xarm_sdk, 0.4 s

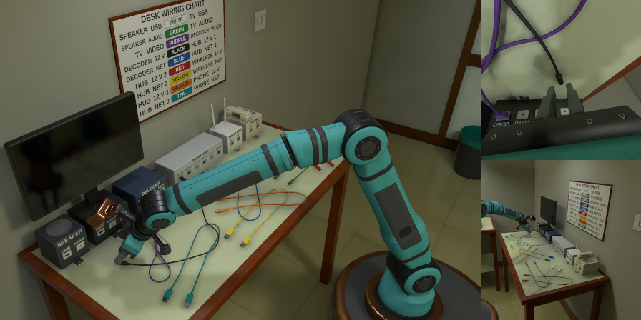R 985 35 36, 56 -14 -82, 24 97 0, 22. Base. Camera 723 928 915, -8 -84 -54, -100 9 0
arm.set_servo_cartesian([984.8, 34.6, 36.3, -179.9, 35.1, 166.4])
arm.set_gripper_position(168)
base.move(0.0, 0.0, 0.0)

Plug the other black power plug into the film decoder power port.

arm.set_servo_cartesian([983.0, 36.5, 17.2, -179.9, 37.5, 165.0])
base.move(0.2, -0.1, 0.0)
